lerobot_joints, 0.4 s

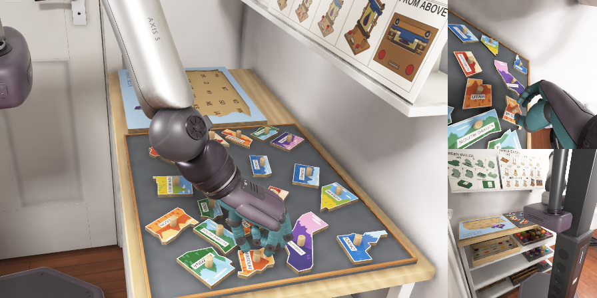R joints 50 58 -10 91 -79 -27 57, 445 -436 46, 5 -2 -100, 92 -39 5, 20, tips 15 30 124, 24 65 125, 7 65 125, -10 40 66, -21 39 60. Torso joints 721. Base. Camera 165 -879 511, 37 79 -49, 92 -39 6
{"j1.pos": 49.8, "j2.pos": 58.0, "j3.pos": -9.6, "j4.pos": 90.7, "j5.pos": -78.7, "j6.pos": -27.2, "j7.pos": 57.0, "grip.pos": 21, "thumb_x.pos": 15.2, "thumb_y.pos": 29.8, "thumb_z.pos": 124.1, "index_x.pos": 23.9, "index_y.pos": 64.8, "index_z.pos": 125.2, "middle_x.pos": 6.7, "middle_y.pos": 64.9, "middle_z.pos": 125.3, "ring_x.pos": -9.8, "ring_y.pos": 40.1, "ring_z.pos": 66.1, "little_x.pos": -21.0, "little_y.pos": 39.1, "little_z.pos": 59.6, "t1.pos": 721.1, "forward.pos": 0.0, "left.pos": 0.0, "turn_left.pos": 0.0}

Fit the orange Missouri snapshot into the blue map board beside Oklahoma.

{"j1.pos": 49.7, "j2.pos": 57.8, "j3.pos": -9.6, "j4.pos": 91.0, "j5.pos": -78.3, "j6.pos": -27.2, "j7.pos": 56.5, "grip.pos": 21, "thumb_x.pos": 15.2, "thumb_y.pos": 30.0, "thumb_z.pos": 124.0, "index_x.pos": 23.8, "index_y.pos": 64.7, "index_z.pos": 125.2, "middle_x.pos": 6.8, "middle_y.pos": 64.9, "middle_z.pos": 125.3, "ring_x.pos": -9.9, "ring_y.pos": 40.0, "ring_z.pos": 65.5, "little_x.pos": -20.7, "little_y.pos": 39.2, "little_z.pos": 59.7, "t1.pos": 721.1, "forward.pos": -0.1, "left.pos": -0.1, "turn_left.pos": 0.0}
